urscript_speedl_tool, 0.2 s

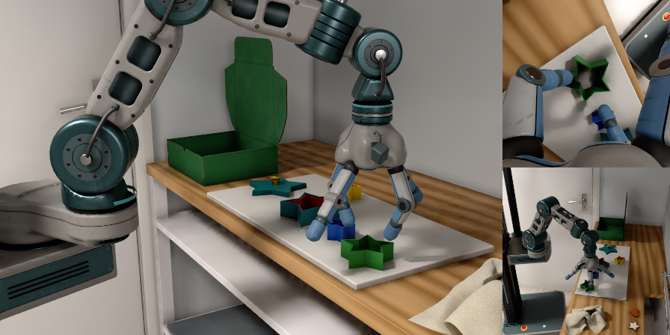R 174 338 925, 0 100 1, -66 -1 75, 61, tips 0 -40 158, 124 0 138, 0 40 158, -124 0 138. Base. Camera 410, -1 26 97, 100 3 0

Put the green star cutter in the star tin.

speedl(in_tool([0.007, -0.020, 0.013, 0.00, 0.01, -0.05]), a=5)
rq_move(158)
set_thumb([0.000, 0.000, 0.000])
set_index([0.000, 0.000, 0.000])
set_middle([0.000, 0.000, 0.000])
set_ring([0.000, 0.000, 0.000])
set_base([0.000, 0.000, 0.00])
